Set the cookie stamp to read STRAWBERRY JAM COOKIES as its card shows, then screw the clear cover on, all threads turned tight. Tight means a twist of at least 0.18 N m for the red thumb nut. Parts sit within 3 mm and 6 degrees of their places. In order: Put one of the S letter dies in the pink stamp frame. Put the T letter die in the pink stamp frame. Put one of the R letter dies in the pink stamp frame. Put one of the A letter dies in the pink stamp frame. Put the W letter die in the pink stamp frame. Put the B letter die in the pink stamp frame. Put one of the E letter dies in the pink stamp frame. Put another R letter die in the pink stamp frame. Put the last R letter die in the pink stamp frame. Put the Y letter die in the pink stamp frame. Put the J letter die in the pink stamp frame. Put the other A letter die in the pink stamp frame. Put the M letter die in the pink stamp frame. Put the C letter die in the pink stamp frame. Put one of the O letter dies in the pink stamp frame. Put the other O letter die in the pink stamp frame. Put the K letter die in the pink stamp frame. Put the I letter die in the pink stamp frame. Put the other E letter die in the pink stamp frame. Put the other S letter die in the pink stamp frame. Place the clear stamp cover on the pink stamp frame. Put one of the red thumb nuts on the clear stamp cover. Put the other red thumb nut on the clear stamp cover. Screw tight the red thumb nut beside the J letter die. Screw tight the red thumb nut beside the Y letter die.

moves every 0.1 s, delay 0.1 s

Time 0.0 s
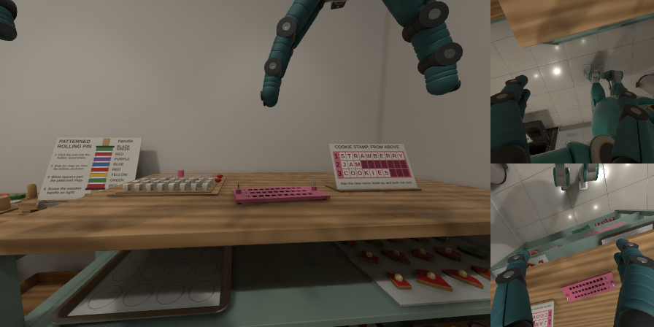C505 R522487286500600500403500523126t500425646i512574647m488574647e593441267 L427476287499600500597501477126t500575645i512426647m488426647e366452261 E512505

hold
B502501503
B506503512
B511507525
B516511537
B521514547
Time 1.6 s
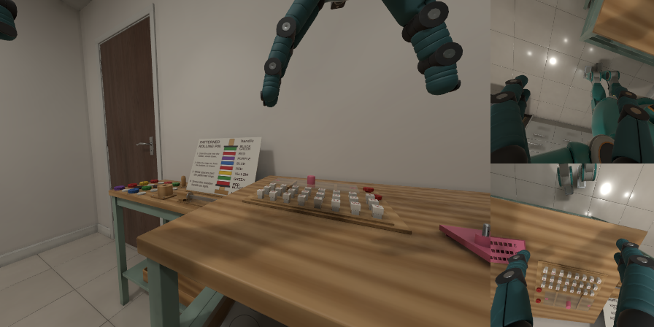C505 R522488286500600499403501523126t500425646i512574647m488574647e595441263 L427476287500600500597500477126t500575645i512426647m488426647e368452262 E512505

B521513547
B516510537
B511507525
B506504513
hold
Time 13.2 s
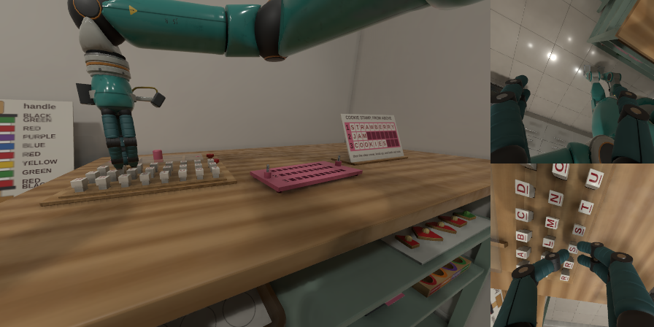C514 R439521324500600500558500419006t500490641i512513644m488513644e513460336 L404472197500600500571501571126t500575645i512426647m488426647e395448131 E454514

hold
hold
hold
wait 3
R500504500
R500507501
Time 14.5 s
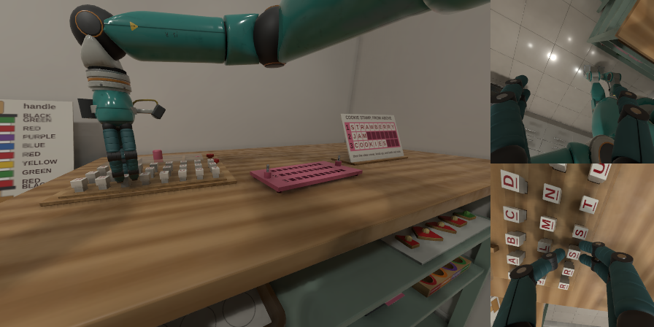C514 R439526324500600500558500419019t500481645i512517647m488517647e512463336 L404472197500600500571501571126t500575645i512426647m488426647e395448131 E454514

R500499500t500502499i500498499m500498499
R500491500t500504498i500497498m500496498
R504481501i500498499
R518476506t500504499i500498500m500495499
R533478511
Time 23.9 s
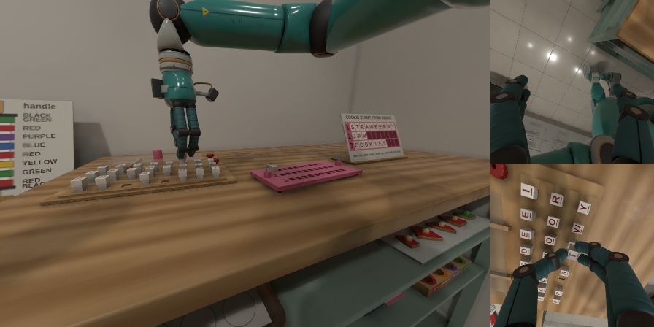C514 R468516333500600500559500420012t500485645i512512645m488515646e542456340 L404472197500600500571500571126t500575645i512426647m488426647e395448131 E454514

R549500515499495499500
R549500515499496499500
R549500516499496500500
R550500516499495500500
R549500515500495499500
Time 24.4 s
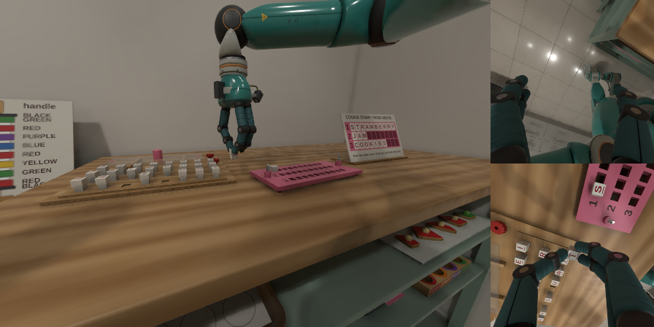C514 R495516341500600498567499426012t500485644i512512645m488515646e569453334 L404472197500600500571500571126t500575645i512426647m488426647e395448131 E454514

R541501512500496499500
R534502510499496499500
R528504509499497499500
R523506508
R516509505
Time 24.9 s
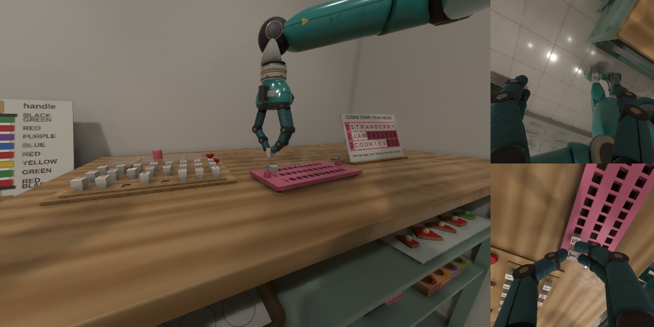C514 R515516346501600497572497431012t500485644i512512645m488515646e585449324 L404472197500600500571500571126t500575645i512426647m488426647e395448131 E454514

R509511503
R504508501
hold
hold
hold
hold
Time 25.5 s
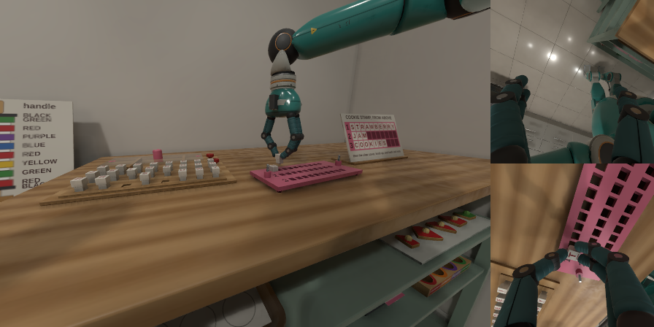C514 R521520348502600497572497431012t500485644i512512645m488515646e588448322 L404472197500600500571501571126t500575645i512426647m488426647e395448131 E454514

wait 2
R500501501
R501503501500499500500
R501505500
R500505500
R500505500
R500505500
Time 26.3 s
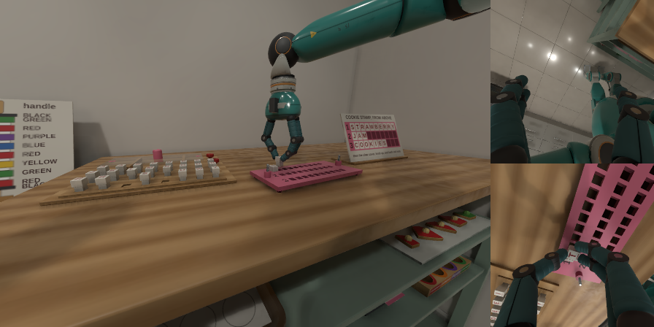C514 R521522348502600497573497432012t500485644i512512645m488515646e588448322 L404472197500600500571501571126t500575645i512426647m488426647e395448131 E454514

R500505500
R500505500
R500506500
R500506500
R500505500
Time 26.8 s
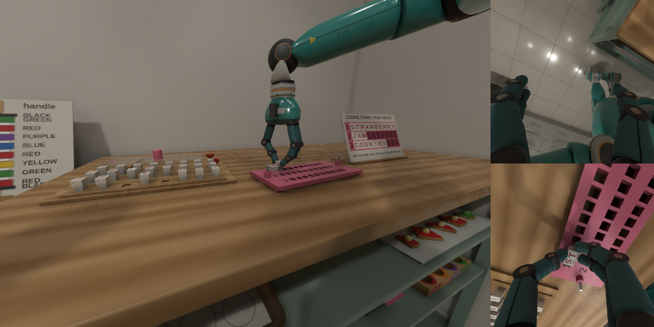C514 R521525348502600497573497432012t500485644i512512645m488515646e587448323 L404472197500600500571501571126t500575645i512426647m488426647e395448131 E454514

R500505500
R500504500
hold
hold
hold
Rt500501500m500498499
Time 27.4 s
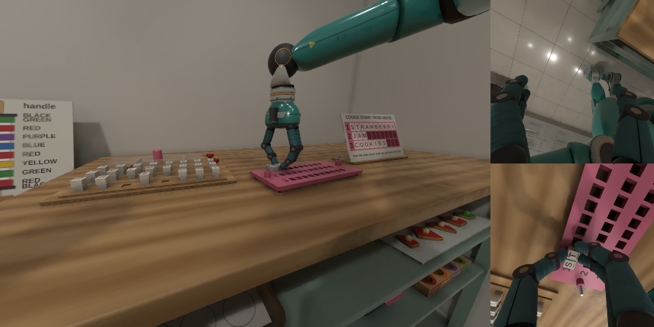C514 R521527348502600497573497432012t500485644i512512645m488515646e587449323 L404472197500600500571501571126t500575645i512426647m488426647e395448131 E454514

Rt500501500m500499500
Rt500498500i500502500m500501500
Rm500502500
Ri500502500
hold
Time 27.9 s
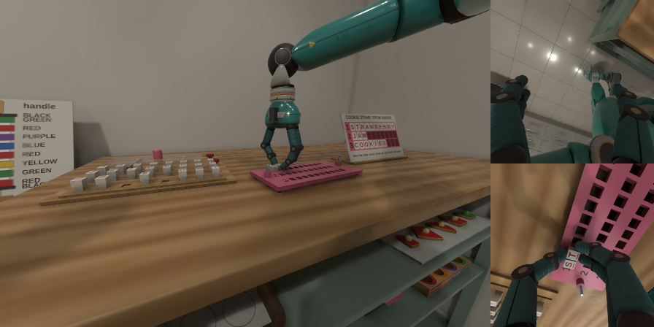C514 R521527348502600497573497432015t500483645i512513645m488517646e587449323 L404472197500600500571501571126t500575645i512426647m488426647e395448131 E454514

Rt500499500i500503501
Ri500504501
R500494500t500498500i500504501m500501500
R499485499t500499501
R488480496t500499501
R471480491
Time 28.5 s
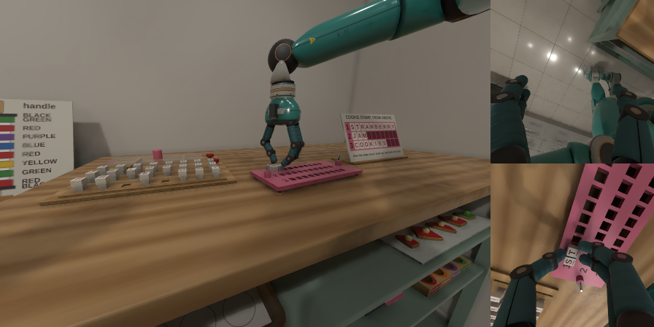C514 R521524348501600497573497432019t500481645i512517646m488518646e587448322 L404472197500600500571501571126t500575645i512426647m488426647e395448131 E454514

R458486487500501500500t500498500i500502500m500502500
R452493485500504500500e465506522
R450498484500505501500e458507522
R449498484501504501500e456508520
R449501483500503500500e454510518
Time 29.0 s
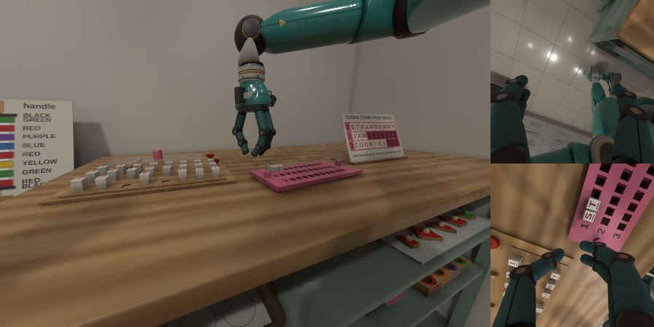C514 R499518342501600498570498429023t500479645i512519646m488520646e572452332 L404472197500600500571501571126t500575645i512426647m488426647e395448131 E454514

R449500484500503501500e451508514
R449500484501503501500e450508511
R449499484501503501500e450506507
R449500483500503500500e449505503
R449500484500504500500e448504499
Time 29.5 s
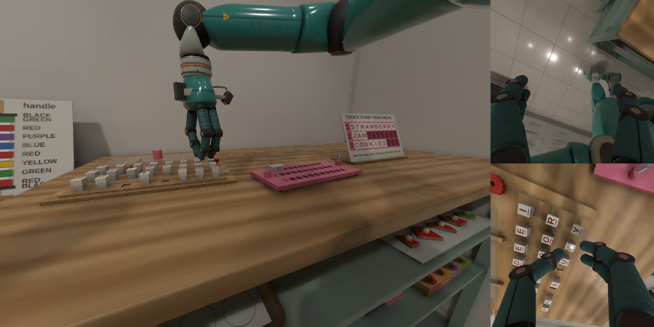C514 R471517334500600499566499425024t500479645i512519646m488520646e545456340 L404471197500600499571501571126t500575645i512426647m488426647e395448131 E454514

R449499484501504501500
R450501484501503501500
R454500485501503501500
R461500487501504501500
R468501490
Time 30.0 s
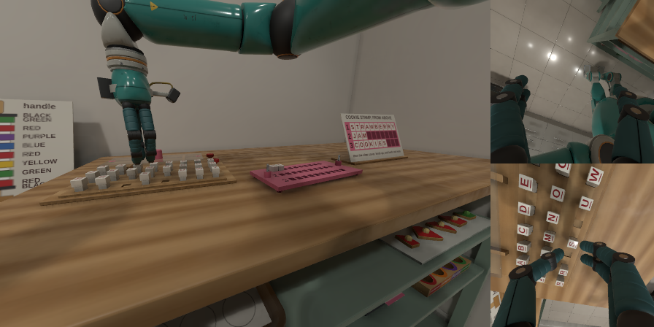C514 R444518325500600499560499420024t500479645i512519646m488520646e518459337 L404472197500600499571501571126t500575645i512426647m488426647e395448131 E454514

R473504492500501500500
R479507494
R487511496
R493510498
R498505499
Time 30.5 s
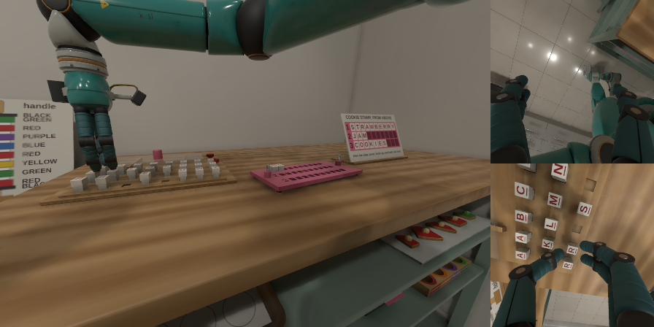C514 R431521321501600500558499419024t500479645i512519646m488520646e504461332 L404472197500600500571501571126t500575645i512426647m488426647e395448131 E454514

hold
hold
hold
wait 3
R499504500
R499508500
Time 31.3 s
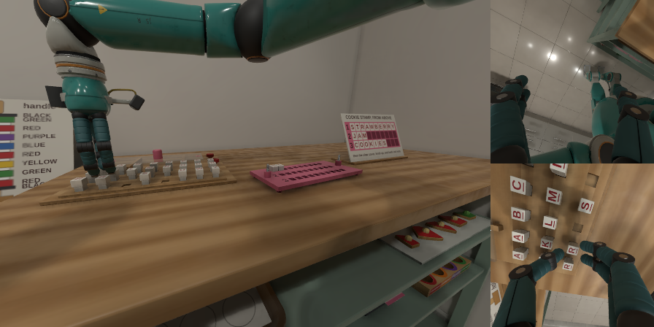C514 R430522321500600500558500419024t500479645i512519646m488520646e504462332 L404472197500600500571501571126t500575645i512426647m488426647e395448131 E454514

R500509500
R500508501t500504500i500497500m500496500
R500505500t500505500i500496500
R500503500t500505500m500496500
Rt500504500i500496500m500495500
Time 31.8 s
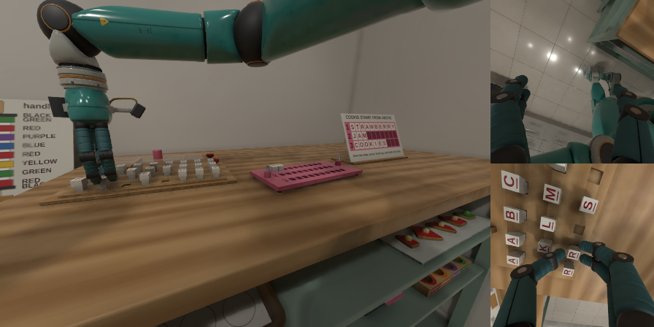C514 R430526321500600500559500419019t500482645i512517646m488518646e504464332 L404472197500600500571501571126t500575645i512426647m488426647e395448131 E454514

R500499500t500502499i500499500m500499500
R501490500t500505498i500498499m500497499
R505480502i500498499
R520476506i500498499m500495498
R537479511i500498500
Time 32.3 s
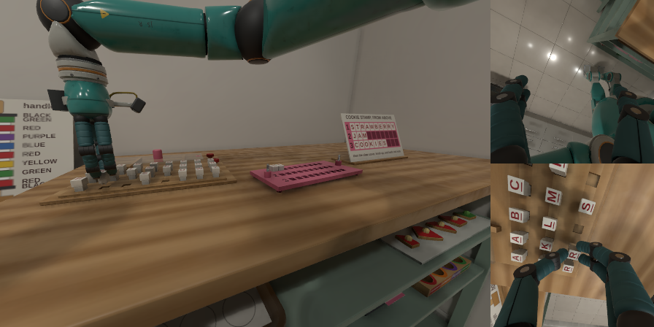C514 R431522322500600500558500419012t500486645i512514645m488517647e505462332 L404472197500600500571500571126t500575645i512426647m488426647e395448131 E454514

R548487516500498500500m500494498e548488516
R552495517499496500500
R553499517499495500500
R553500517499496499500
R553501517499497499500
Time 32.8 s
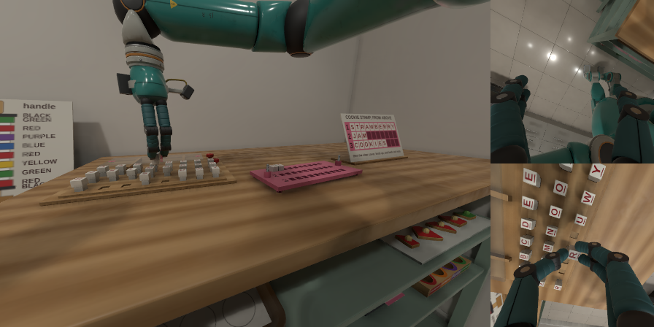C514 R456516329499600500562500422011t500486645i512512645m488516646e530457339 L404472197500600500571500571126t500575645i512426647m488426647e395448131 E454514

R553500517500497499500
R553500517500497499500
R553501517499497499500
R553501517499497499500
R553500517500497500500
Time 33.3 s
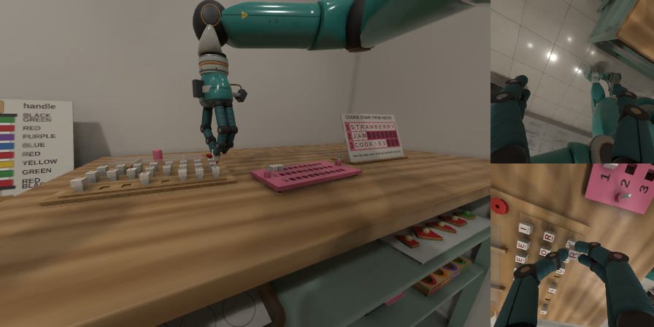C514 R485516338500600499567499425011t500486645i512512645m488516646e560454337 L404472197500600500571500571126t500575645i512426647m488426647e395448131 E454514

R553500517500497500500
R551500517499497499500
R545500515499496499500
R537501512499496499500
R530503510500498499500
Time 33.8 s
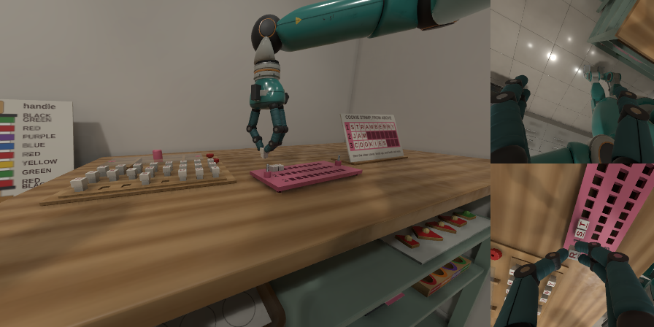C514 R513516346500600498571498430011t500486645i512512645m488516646e583449326 L404472197500600500571500571126t500575645i512426647m488426647e395448131 E454514

R526506508
R518509506
R511511504
R505508502
hold
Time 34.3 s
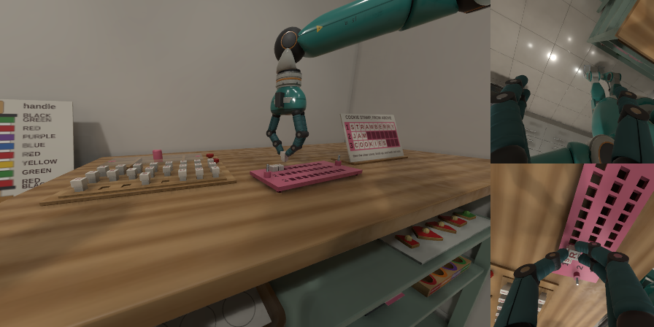C514 R525520350501600497573498431011t500486645i512512645m488516646e590447320 L404472197500600500571500571126t500575645i512426647m488426647e395448131 E454514

hold
hold
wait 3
R499501500
R499504500498501500500
R499505501498502499500
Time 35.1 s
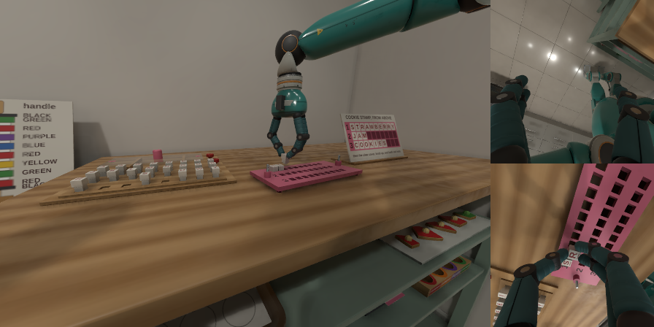C514 R525521350501600497572497431011t500486645i512512645m488516646e590447320 L404472197500600500571501571126t500575645i512426647m488426647e395448131 E454514

R499505501
R500505500
R501505500
R500505500
R500505500
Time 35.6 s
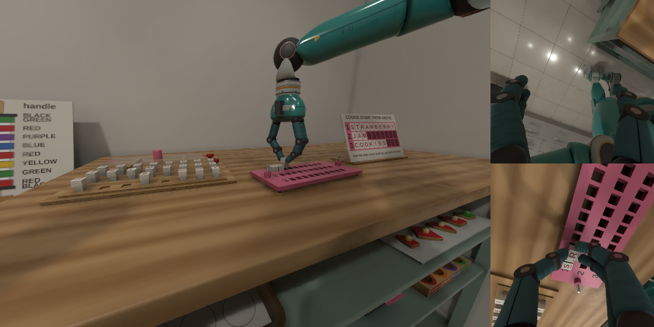C514 R525523350502600496571496430011t500486645i512512645m488516646e589447321 L404472197500600500571501571126t500575645i512426647m488426647e395448131 E454514

R500506500
R500506500
R500505500
R500505500
R500504500
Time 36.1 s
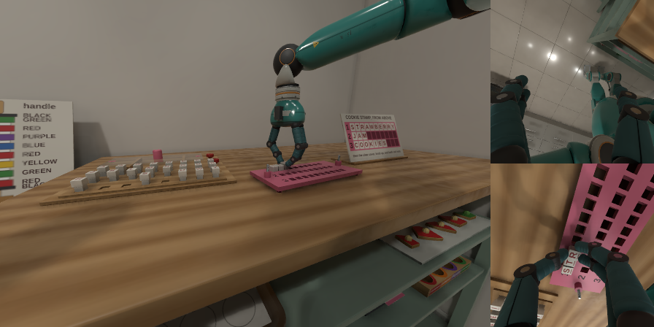C514 R525526350502600496571496430011t500486645i512512645m488516646e589448321 L404472197500600500571501571126t500575645i512426647m488426647e395448131 E454514

hold
hold
hold
Rt500501500m500497499
Rt500499500m500499500
Rt500499500i500502500m500502500
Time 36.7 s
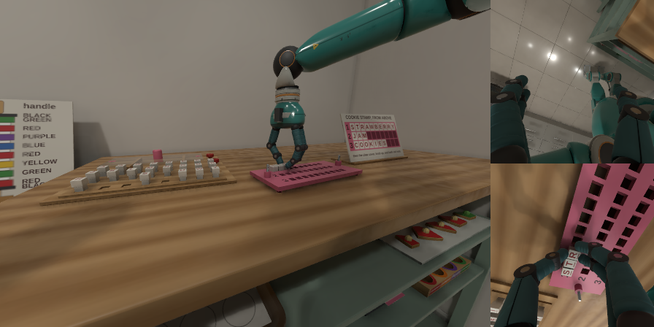C514 R525527350502600496571496430011t500486645i512512645m488516646e589448322 L404472197500600500571501571126t500575645i512426647m488426647e395448131 E454514

Rt500498500i500503500m500503500
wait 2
Rt500498500i500503501m500499500
Rt500498500i500503501m500499500
Rt500498500i500503501
R500499500
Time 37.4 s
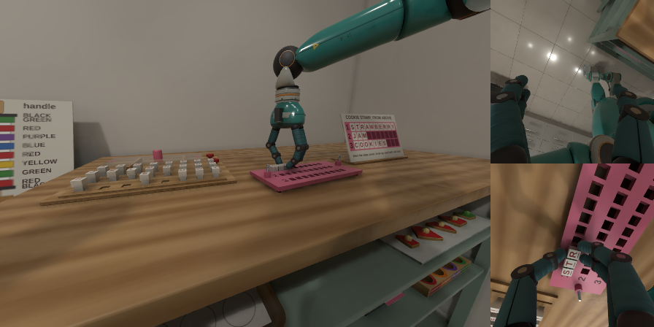C514 R525527350502600496571496430018t500482645i512516646m488518647e589448322 L404472197500600500571501571126t500575645i512426647m488426647e395448131 E454514

R499493500
R497484499i500501500
R486479498t500498500i500502500m500502500
R467481497i500502500
R452487497500502500500
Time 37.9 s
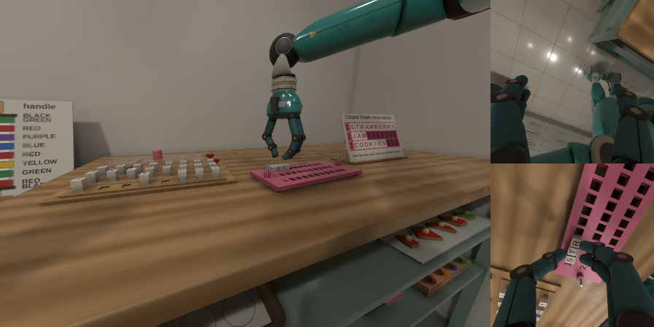C514 R520520350502600496571496430022t500480645i512519646m488519647e588448322 L404472197500600500571501571126t500575645i512426647m488426647e395448131 E454514

R445494496500503500500e460510526
R444498495501504501500
R443499495501504501500
R444500494501503500500
R443500495501502500500
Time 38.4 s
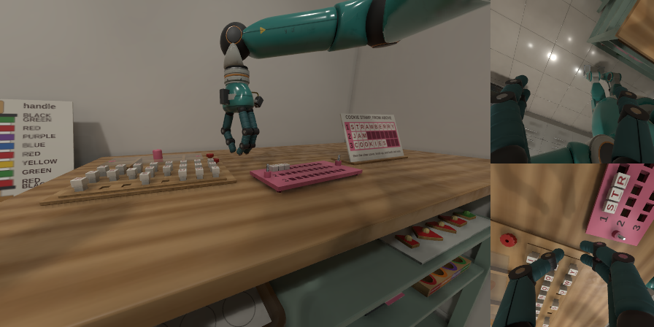C514 R491518348501600497567497426024t500479645i512520647m488520647e566454335 L404471197500600500571501571126t500575645i512426647m488426647e395448131 E454514

R443500495501503501500
R443500495501503501500e447505505
R444499495501503501500
R444500495501503501500
R445501495501502501500
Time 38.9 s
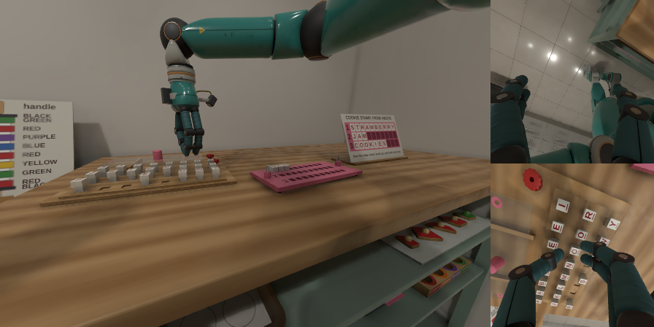C514 R460518346501600498563498422024t500479645i512520647m488520647e537458340 L404472197500600500571501571126t500575645i512426647m488426647e395448131 E454514

R444500495501502501500
R448500495501503500500
R456500496502504501500
R464501497
R470503497
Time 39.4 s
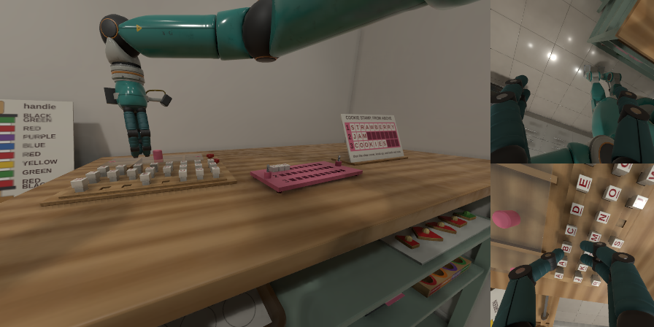C514 R433518344500600500559500419024t500479645i512520647m488520647e508461334 L404472197500600499571501571126t500575645i512426647m488426647e395448131 E454514

R477507498
R484511499
R491510500500500500500
R497505500
hold
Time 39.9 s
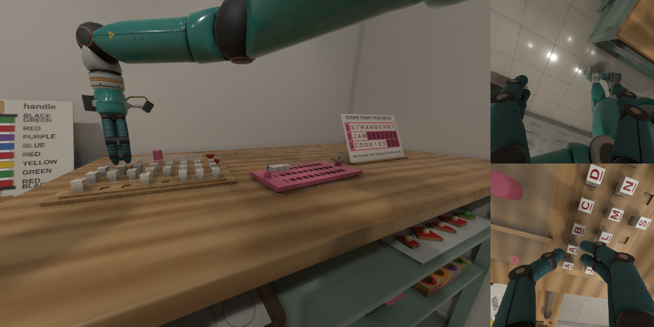C514 R423522343500600500559500419024t500479645i512520647m488520647e496464328 L404472197500600500571501571126t500575645i512426647m488426647e395448131 E454514

hold
hold
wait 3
R500504500
R500508500
R499510500500501500500
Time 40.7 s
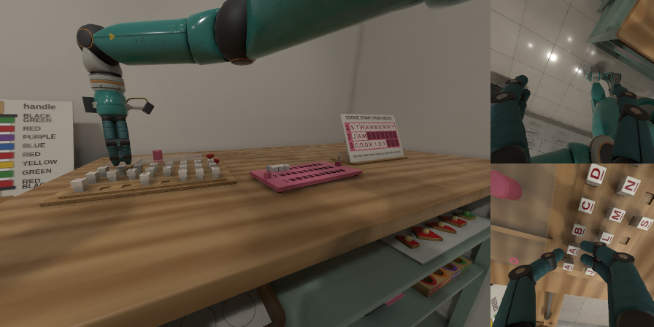C514 R423523343500600500559500419024t500479645i512520647m488520647e496464328 L404472197500600500571501571126t500575645i512426647m488426647e395448131 E454514

R499508500t500504500i500496500m500496500
R500505500i500495500m500495500
R500503500t500504500i500495500m500495500
Ri500499500m500498500
R500499500t500503499i500498499m500497499
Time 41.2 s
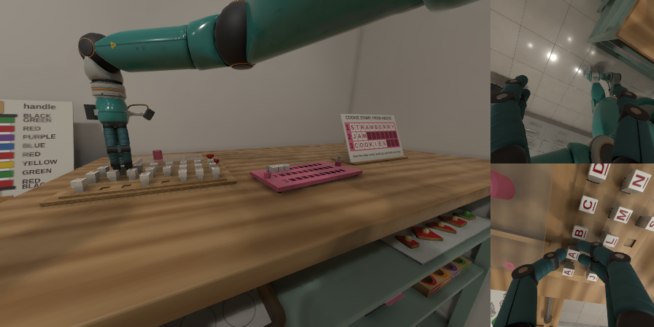C514 R423526343500600500558500418015t500483645i512515647m488516647e496466328 L404472197500600500571501571126t500575645i512426647m488426647e395448131 E454514

R501490500t500505498i500497498m500496498
R504481500i500497499
R519476502t500504499i500497500m500496499
R536478504500499500500
R547486505500498500500i500499500
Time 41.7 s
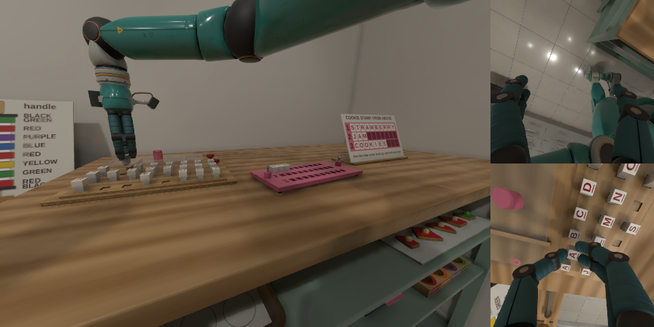C514 R429518344500600500558500419012t500485645i512512645m488516646e500462330 L404472197500600500571500571126t500575645i512426647m488426647e395448131 E454514

R552495505499496500500m500494498
R554500506499496499500e554493516
R554501506499497499500
R554500505499497499500
R554499505499497499500
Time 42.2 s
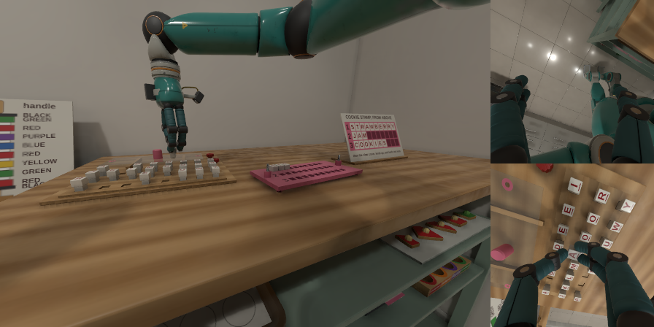C514 R457516346500600500563500422011t500485645i512511645m488515646e529458339 L404471197500600500571500571126t500575645i512426647m488426647e395448131 E454514

R553500505499497500500
R553501506499497500500
R553501506499497499500
R553500505499497499500
R554500505499497499500
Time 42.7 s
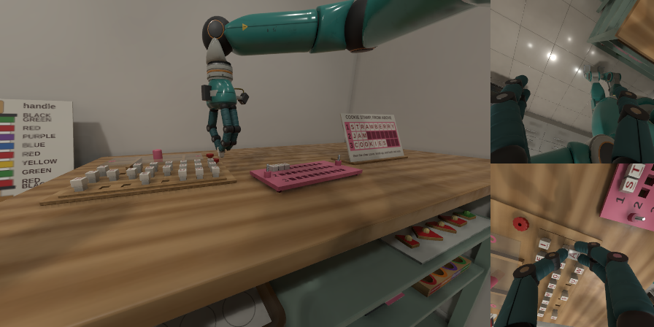C514 R486516348500600499567499426011t500485645i512511645m488515646e557455338 L404471197500600500571500571126t500575645i512426647m488426647e395448131 E454514

R554500506500497499500
R553500506500497499500
R551500505499497500500
R544501504499497500500
R536502504499497499500
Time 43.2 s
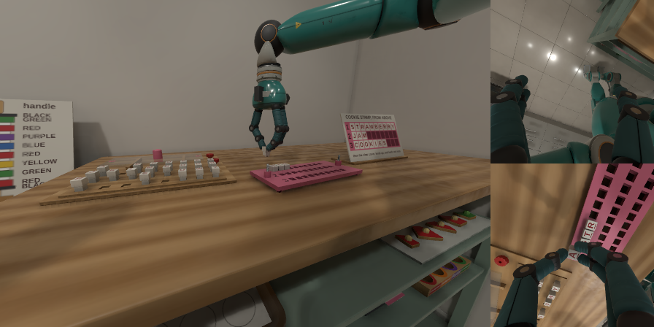C514 R515516351500600498571498430011t500485645i512511645m488515646e582450326 L404471197500600500571500571126t500575645i512426647m488426647e395448131 E454514

R530503503
R525506503
R518509502
R511511501
R505508501
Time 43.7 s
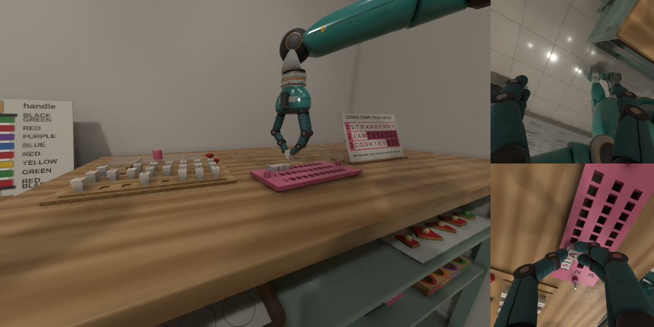C514 R529519352501600497573497431011t500485645i512511645m488515646e592446318 L404471197500600500571500571126t500575645i512426647m488426647e395448131 E454514

hold
R500500500
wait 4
R500501500
R499503500
R499505500501500500500
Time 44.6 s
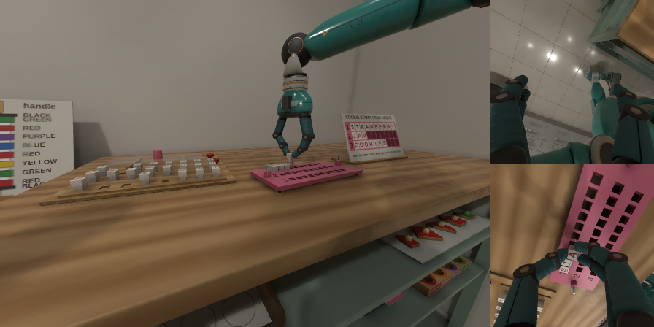C514 R529521352501600497573497431011t500485645i512511645m488515646e592446318 L404471197500600500571501571126t500575645i512426647m488426647e395448131 E454514

R500505500
R501505500
R500505500
R500505500
R500505499
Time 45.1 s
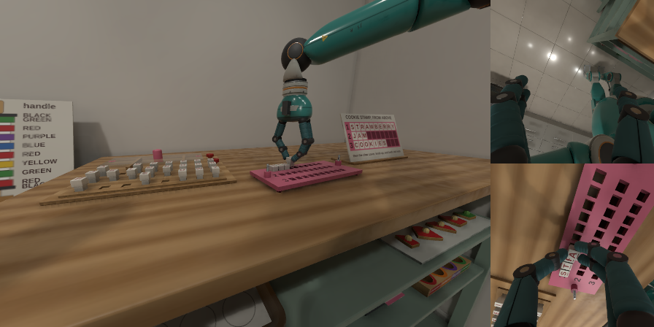C514 R529523352501600498573498431011t500485645i512511645m488515646e592446318 L404471197500600500571501571126t500575645i512426647m488426647e395448131 E454514

R500505499
R500505500
R500505500
R500505500
R500504500
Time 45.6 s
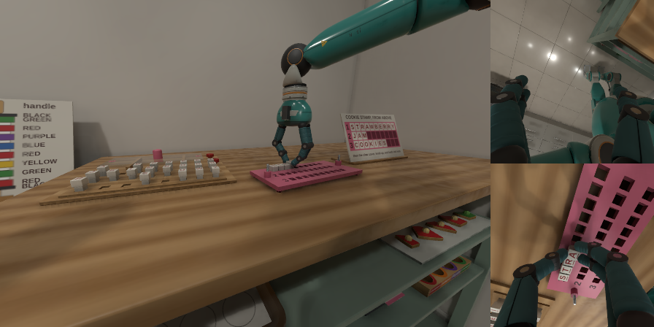C514 R529526352501600498573498431011t500485645i512511645m488515646e592447318 L404471197500600500571501571126t500575645i512426647m488426647e395448131 E454514

hold
hold
hold
Rt500502500m500497499
Rt500499500m500499500
Rt500499500i500502500m500502500
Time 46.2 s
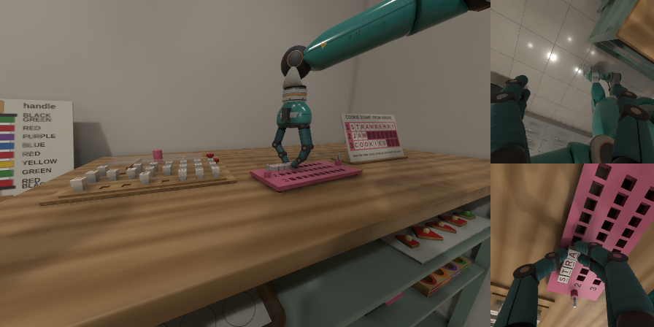C514 R529527352501600498573498431012t500485645i512511645m488515646e591447319 L404471197500600500571501571126t500575645i512426647m488426647e395448131 E454514

Rt500497500i500503500m500503500
hold
Rt500499500i500503500
Rt500499500i500504501
hold
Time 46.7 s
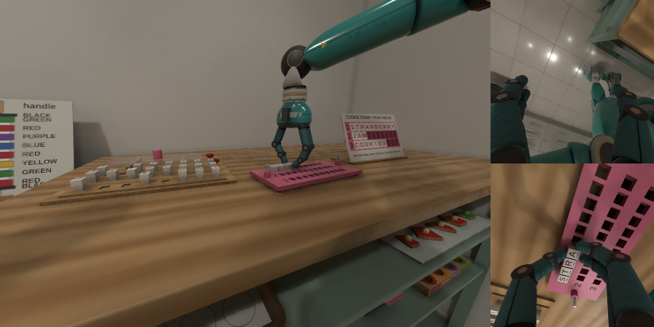C514 R529527352501600498573498431018t500482645i512515645m488518647e591447319 L404471197500600500571501571126t500575645i512426647m488426647e395448131 E454514

Rt500499500i500503501
hold
R499495500
R498486500
R489480497t500498500i500502500m500502500
R474481491500501500500
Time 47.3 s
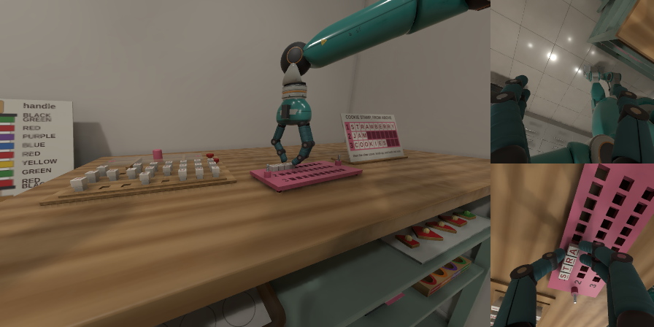C514 R529525352501600498573498431020t500481645i512518646m488518647e592446318 L404471197500600500571501571126t500575645i512426647m488426647e395448131 E454514

R460486487500503500500i500502500m500501500
R453493485500505501500
R451498484500506501500e466509524
R450499484500506500500
R450499485501505500500
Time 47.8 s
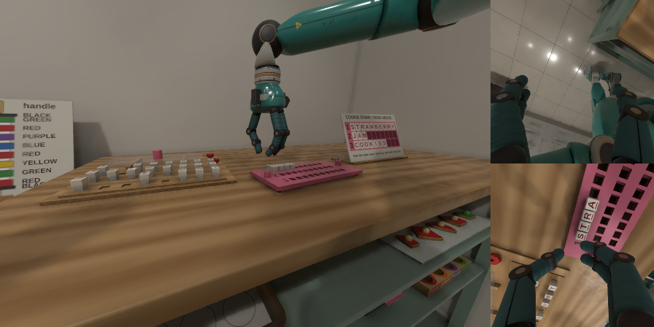C514 R511518346500600498569499427024t500479645i512520647m488520647e580450328 L404471197500600500571501571126t500575645i512426647m488426647e395448131 E454514

R451501484501505501500
R454500485501505501500
R459500487500506500500
R466501489500505501500e467504507
R473504491e474502505
